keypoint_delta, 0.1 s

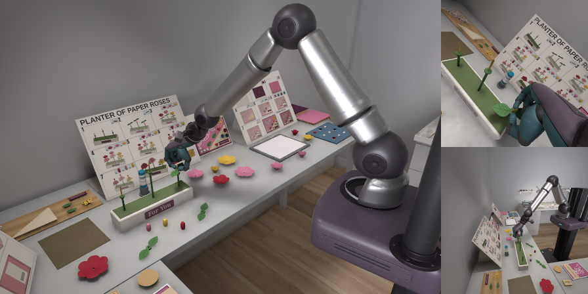R -154 532 916, -2 100 -4, -85 0 52, 4, tips 18 31 107, 19 56 108, 6 44 66, -10 41 60, -22 40 54. Base. Camera 645, -1 44 90, 100 2 0

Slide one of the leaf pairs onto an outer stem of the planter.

R500509500496501503503501498t500501498i501496498m500500500r500500500l500500500
